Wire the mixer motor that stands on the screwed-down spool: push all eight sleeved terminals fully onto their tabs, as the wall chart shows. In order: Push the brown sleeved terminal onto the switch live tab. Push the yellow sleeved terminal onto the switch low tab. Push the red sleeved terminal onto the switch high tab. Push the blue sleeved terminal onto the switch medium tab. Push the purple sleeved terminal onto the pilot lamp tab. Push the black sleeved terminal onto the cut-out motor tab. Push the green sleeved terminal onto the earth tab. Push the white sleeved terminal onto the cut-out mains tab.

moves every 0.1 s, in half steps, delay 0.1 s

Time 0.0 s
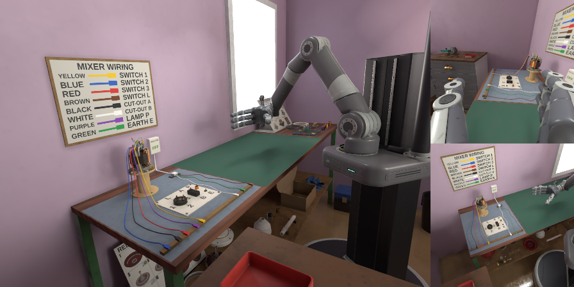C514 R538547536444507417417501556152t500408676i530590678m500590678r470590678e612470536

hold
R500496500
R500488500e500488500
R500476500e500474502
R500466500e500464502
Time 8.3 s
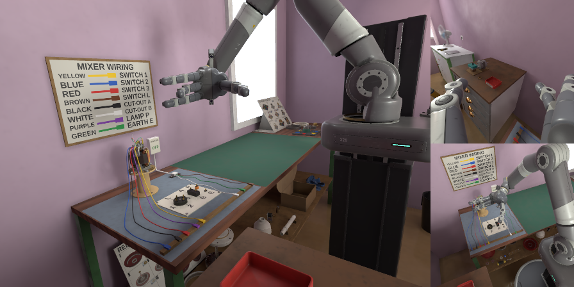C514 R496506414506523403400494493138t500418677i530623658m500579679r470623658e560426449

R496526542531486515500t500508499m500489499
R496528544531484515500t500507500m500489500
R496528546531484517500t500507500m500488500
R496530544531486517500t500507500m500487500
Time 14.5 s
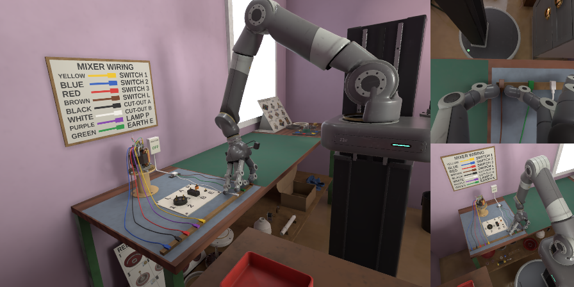C514 R527601478526593473438495422008t500483658i530625657m500514660r470621660e542449466

Rt500505500m500495500
Rm500495500
Rt500499500m500499500r500504496
Rt500502498i500499501m500495496r500503497
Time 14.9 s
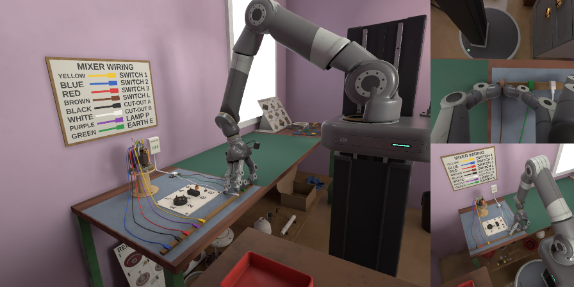C514 R527601478526593473438495422003t500486658i530625657m500512661r470620661e542449466

Rt500504497i500495504m500491494r500499500
Rt500508496i500491508m500488493r500496504
R500494498r500494505
R500486498i500492506r500494504
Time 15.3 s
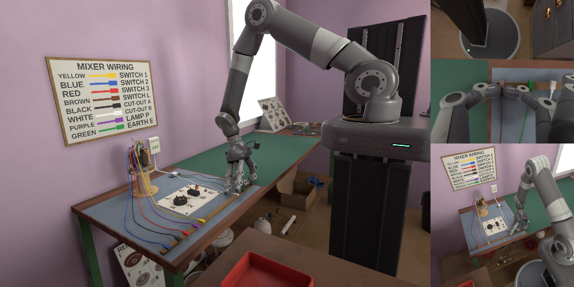C514 R527601477526593473438495422003t500485658i530618663m500511660r470615665e542449466

R500474500i500492506r500494504
R500466500i500492506r500495504
R500466500i500492505r500493504
R502474500i500495503
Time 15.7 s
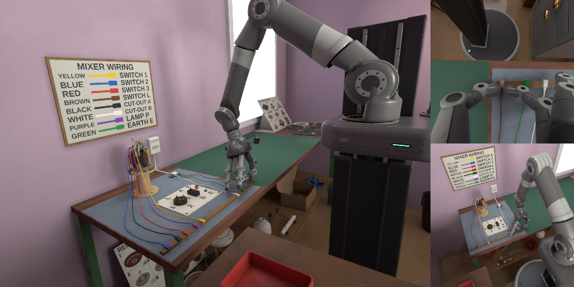C514 R526594477526593473438495422003t500485659i530609670m500511660r470608670e545444464

R502486500
R500496500i500496502r500495502
Rr500495503
Ri500495502r500494503
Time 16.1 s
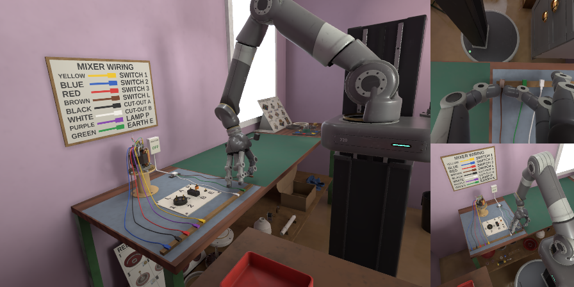C514 R527592478526593473438495422003t500485659i530603672m500511660r470601674e546443463

Ri500496502r500495502
Ri500496502r500497501
Ri500495502r500497501
hold
hold
